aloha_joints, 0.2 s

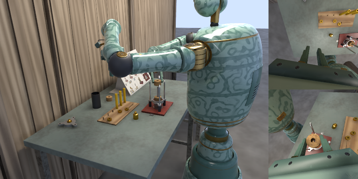R joints 90 31 -99 93 -73 79 -106, 397 -31 190, -47 53 -71, 75 67 0, 44. L joints 96 65 -69 112 152 -140 -84, 419 333 333, 0 0 -100, -10 -100 0, 26. Torso joints 353. Base. Camera -323 1127 654, 58 -74 -36, -80 -60 -4
[1.678, 1.139, -1.209, 1.948, 2.653, -2.447, -1.464, 0.24, 1.575, 0.541, -1.723, 1.619, -1.271, 1.385, -1.846, 0.40, 0.353, 0.000, 0.000, 0.000]

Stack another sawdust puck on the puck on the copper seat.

[1.678, 1.139, -1.209, 1.948, 2.653, -2.447, -1.464, 0.24, 1.554, 0.527, -1.724, 1.635, -1.281, 1.347, -1.813, 0.38, 0.353, 0.000, 0.000, 0.000]
